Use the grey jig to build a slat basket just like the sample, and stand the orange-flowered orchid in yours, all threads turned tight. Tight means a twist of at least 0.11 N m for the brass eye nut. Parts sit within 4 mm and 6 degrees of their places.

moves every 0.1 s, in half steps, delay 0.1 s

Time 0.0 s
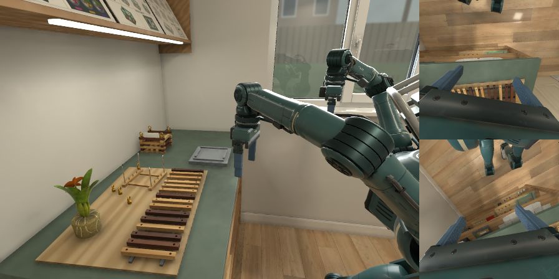C519 R611557461500600500454500411110e673530492 L527578408501600501454501411110e563536343

hold
R500496500 L500496500
R500486500e500486500 L500486500e500486500
R500472500e500470500 L500470500e500470500
R500458500e500458500 L500456500e500458500
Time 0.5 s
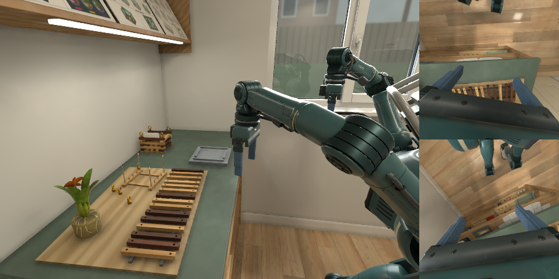C519 R611554461500600500454500411110e673527492 L527575408501600500454501411110e563533343

R500448500e498454498 L500448500e502456502
R500448500e498454498 L500450500e502456502
R500454500e500456500 L500456500e500456502
R500456500e500456500 L500456500e500456500
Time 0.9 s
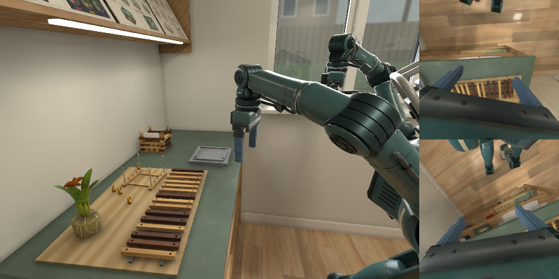C519 R611543461500600500454500411110e672517492 L527565408501600501454501411110e563524344

R500456500e500456500 L500456500e500456500
R500458500e500458500 L500458500e500458500
R500458500e500458500 L500460500e500458500
R500460500e500458500 L500460500e500458500
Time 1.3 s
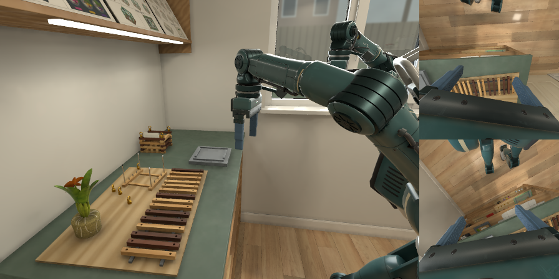C519 R611534461500600500454500411110e672508492 L527556408501600501454501411110e563515344

R500460500e500458502 L500460500e500458500
R500460500e500458502 L500460500e500458500
R500466500e502460504 L500466500e498460498
R500480500e502470504 L500478500e498468496
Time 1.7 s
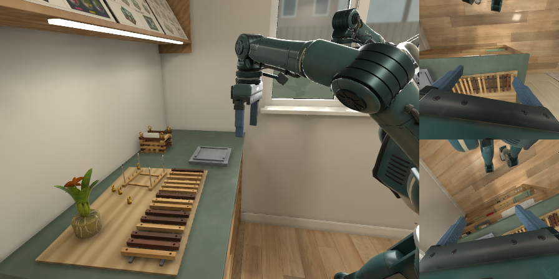C519 R611526461500600500454500411110e673499492 L527547408501600500454501411110e563506344

hold
hold
hold
hold
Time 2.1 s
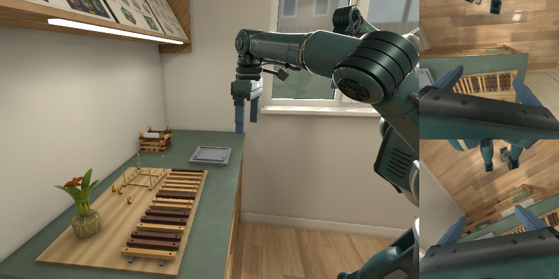C519 R611525461500600500454500411110e673498492 L527546408501600501454501411110e563504343

hold
R500498500 B501500499
B507498494
B516495485
B527492475
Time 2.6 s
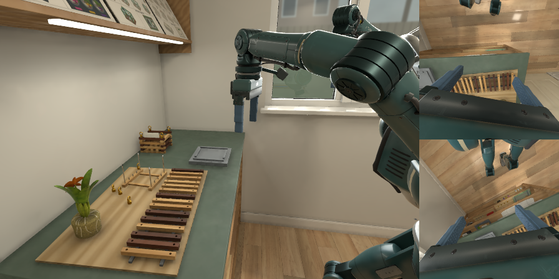C519 R610525463500600500453500412110e673498494 L526546412500600501452501412110e560504347

B536490466
B545487459
B551485453
B557482447
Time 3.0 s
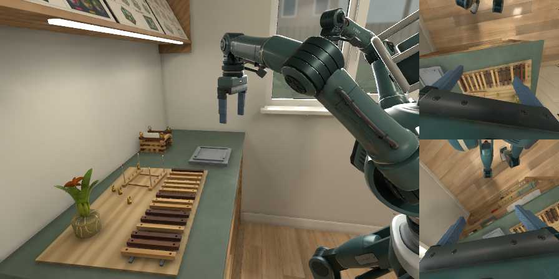C519 R606525481500600500443500418110e672498505 L516546440501600501443501418110e543504371

B562481442
B565479439
B567479438
B567479437
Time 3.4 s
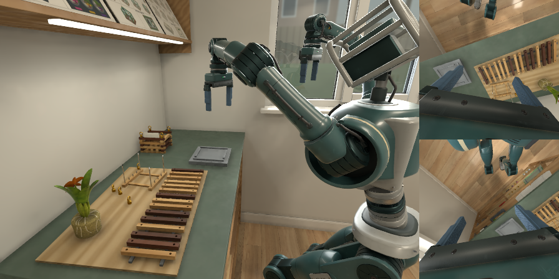C519 R604525509500600500429500429110e673498521 L508546485501600500429501429110e523504412

B566479438
B563479440
B559481445
B553484450
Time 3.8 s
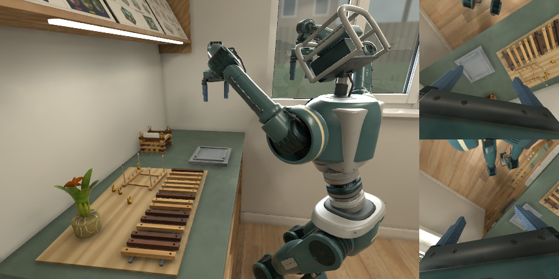C519 R608525538500600500418500443110e677498536 L509546530501600500418501443110e511504456

B547486456
B539488463
B531491471
B521494480
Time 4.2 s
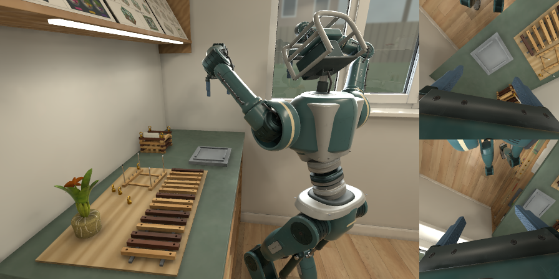C519 R612525555500600499412500452110e681498546 L514547559501600500412500453110e507504484

B511497489
hold
hold
hold
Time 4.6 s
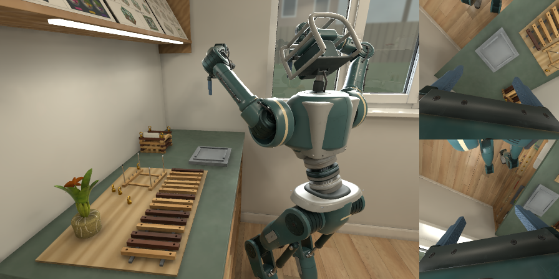C519 R613525557500600500411500454110e682498547 L515546563501600500411501454110e507504489

hold
hold
hold
hold
L500502500
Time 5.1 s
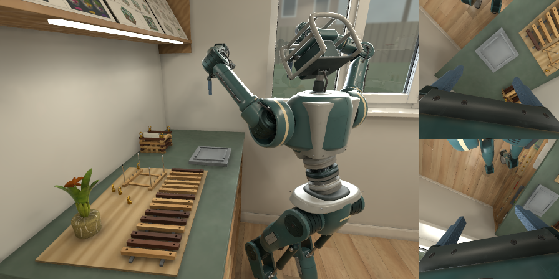C519 R613525557500600500411500454110e682498547 L515546563501600500411501454110e507504489

L500512500498498500500
L500528498496496498500e484520508
L498546496492494498500e470536512
L496560496492490498500e460550514
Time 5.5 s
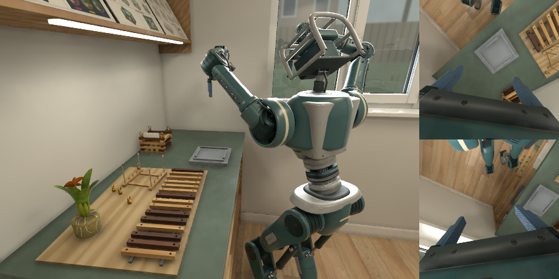C519 R613525557500600500411500454110e682498547 L515552563502600497412500452110e504508490

L496572494492486498500e454562514
L494580490492482498500e450574510
L488582488494480500500e448584506
L484580486498476500500e450590500
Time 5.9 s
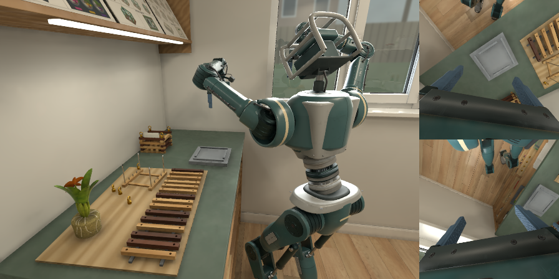C519 R613525557500600500411500454110e682498547 L513568561503600492419498442110e493523493

L480574486502470502500e452594492
L474568484504468502500e456594484
L470560484506466504500e464582480
L468552482506466504500e470574474
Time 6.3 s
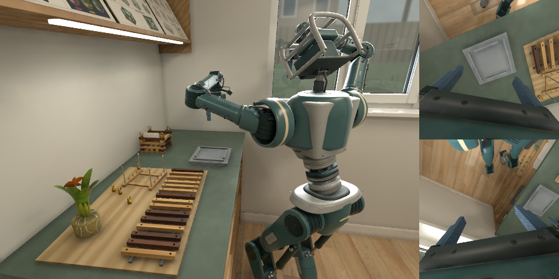C519 R613525557500600500411500454110e682498547 L508582557503600495434498425110e484541490

L470540484506468504500e478564478
L472532486506474504500e484552480
L478522488506480504500e488538482
L486514492504488502500e492524486
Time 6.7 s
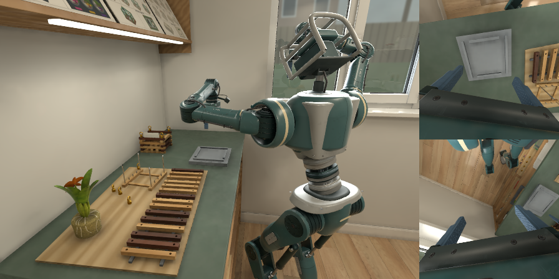C519 R613525557500600500411500454110e682498547 L502589554501600500450500413110e480553485

hold
L498502500
hold
hold
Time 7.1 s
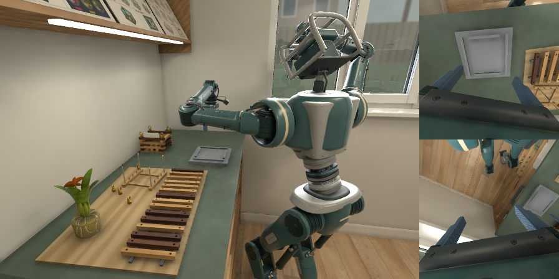C519 R613525557500600500411500454110e682498547 L501590554500600500452500412110e480554484

L486500488500478500460e494484484
L468500476500454500460e488478468
L444500458500426500460
L430500448500406500500
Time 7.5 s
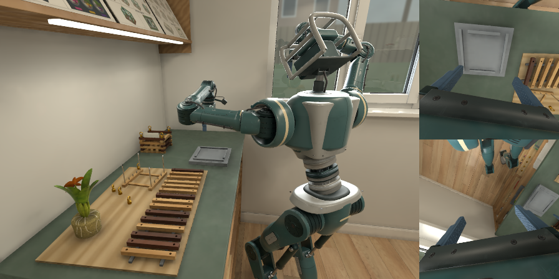C519 R613525557500600500411500454110e682498547 L495590549500600500481500402110e478551478

L420502441500396500500
L420502441500392500500
L420502439500392500460
L420502439500392500460
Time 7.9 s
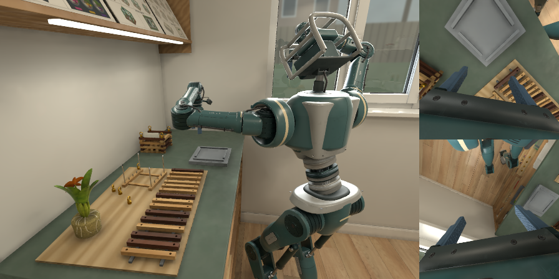C519 R613525557500600500411500454110e682498547 L478590537500600500555500416083e474553464

L420502437500392500460
L420504437500390500460
L420504437500390502463
L418506437500392502500
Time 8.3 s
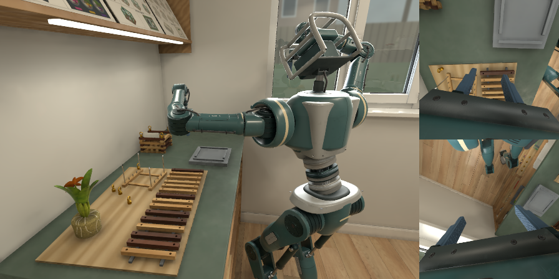C519 R613525557500600500411500454110e682498547 L461591523500600500598500481047e473554451

L416508437500392500500e504498454
L416512437500390500500
L414516441500390502500
L414520445500392502500
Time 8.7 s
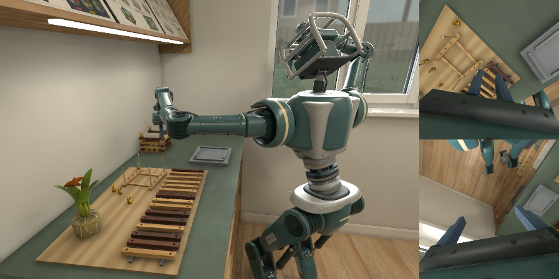C519 R613525557500600500411500454110e682498547 L443594510500600500582500557028e474554443

L414524447500394500500
L418528451500400500500
L442536466500430502500
L470540482500462502500
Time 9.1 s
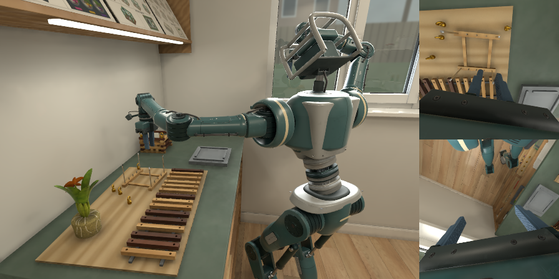C519 R613525557500600500411500454110e682498547 L427600500500600500529500596028e474556443

L490528494500486502500
hold
hold
L500500500
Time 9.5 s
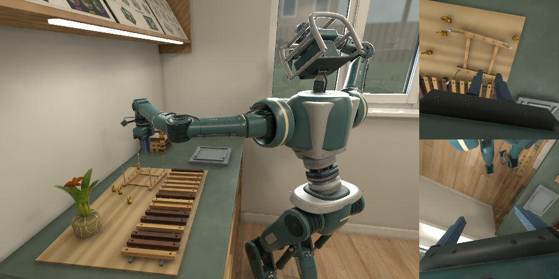C519 R613525557500600500411500454110e682498547 L426603499500600500522500597028e474556442

L500504502
L502520508500502500500
L504542514500504500500
L504574516500504500500
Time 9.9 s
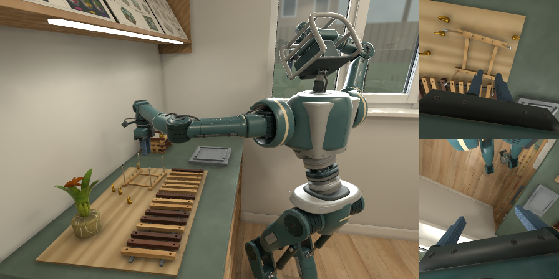C519 R613525557500600500411500454110e682498547 L426607501499600500524500597028e474557443

L504596516500504498500
L504604510
L502598504e500516510
L500576500e502512506
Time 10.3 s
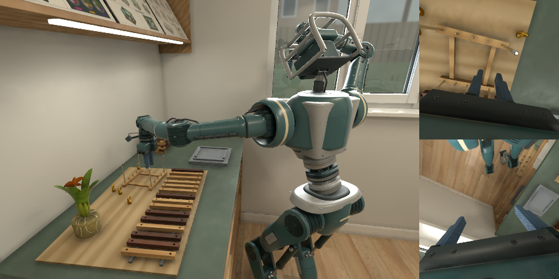C519 R613525557500600500411500454110e682498547 L427628503501600499525500597028e474562445

L498548500
L500524500
hold
hold
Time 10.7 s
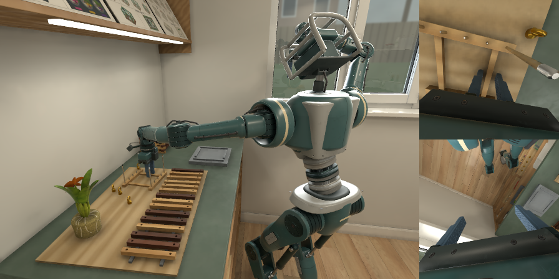C519 R613525557500600500411500454110e682498547 L427635503500600500525500597028e474564446

L500498500500500500472
hold
L500500500
hold
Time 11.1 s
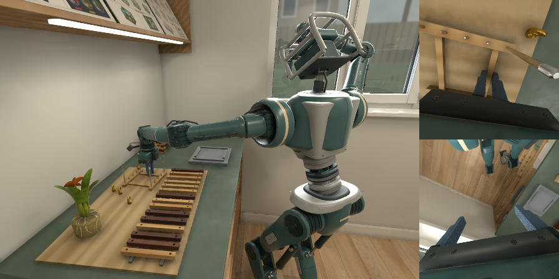C519 R613525557500600500411500454110e682498547 L427635503500600500525500597012e474564446

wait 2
L500498500
L500480500
L502456502
L512428510
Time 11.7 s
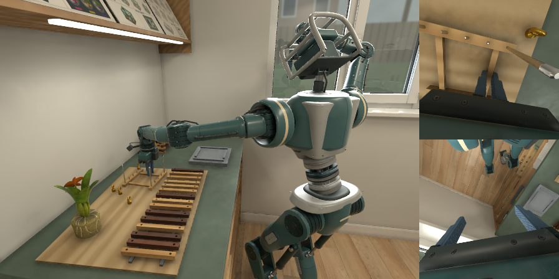C519 R613525557500600500411500454110e682498547 L427632503500600500525500597011e474563446

L526418522
L552442544
L574476563500498500500
L586494573
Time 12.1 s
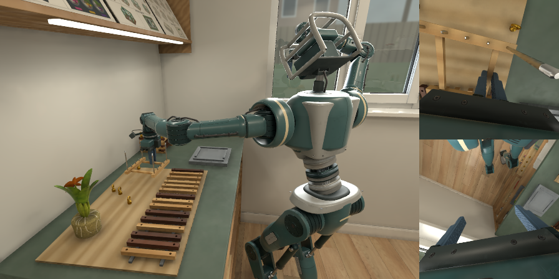C519 R613525557500600500411500454110e682498547 L435619509500600500525500597011e474560446

L586498573500498500500
L586498573500498500500
L587498575
L587500575500498500500e500498558
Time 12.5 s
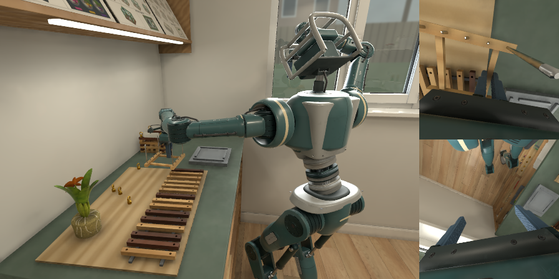C519 R613525557500600500411500454110e682498547 L453618525500600500523500597011e473561454

L586502573
L586500573500498500500
L586502573
L586504573500498500500
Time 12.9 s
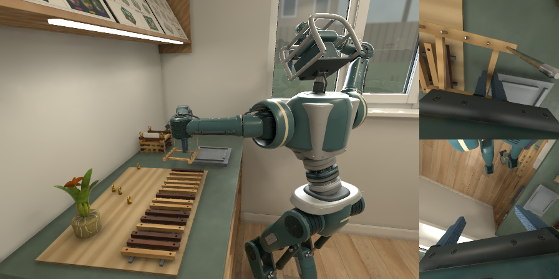C519 R613525557500600500411500454110e682498547 L471619541500600500522500598011e475561468

L586504573500498500500
L586502573500498500500
L584502573500498500500
L584504573500498500500
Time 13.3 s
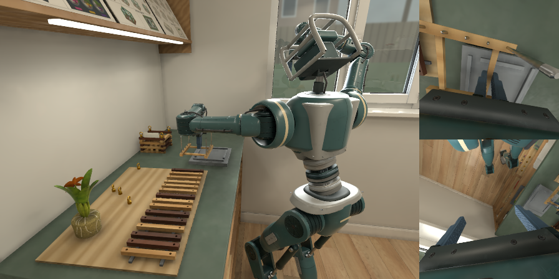C519 R613525557500600500411500454110e682498547 L490620556500600500521500598011e480563484

L580508567
L556522548
L528534526
L508526508
